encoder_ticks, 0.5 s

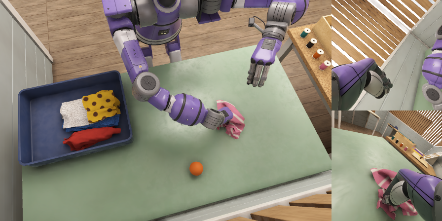R joints 107 -2 -106 58 -56 49 116, 479 170 16, 0 0 -100, -31 95 0, 0, tips 13 39 125, 17 51 126, 4 51 125, -13 47 122. L joints 123 78 -63 126 88 -47 7, 492 185 407, 54 -20 -82, -55 65 -53, 0, tips 12 -43 122, 23 -47 125, 3 -51 125, -13 -51 122. Torso joints 406. Base. Camera 766 -178 1040, -36 10 -93, 24 97 1
3271,2023,845,2712,1406,2610,3372,0,13,39,125,17,51,126,4,51,125,-13,47,122,3445,2932,1327,3479,3051,1515,2126,0,12,-43,122,23,-47,125,3,-51,125,-13,-51,122,406,0,0,2048

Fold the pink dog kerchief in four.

3267,2020,844,2705,1406,2611,3367,0,18,70,112,19,34,119,5,43,121,-13,47,122,3444,2932,1327,3478,3052,1515,2125,0,12,-44,122,23,-51,126,3,-50,125,-13,-51,122,406,0,0,2048
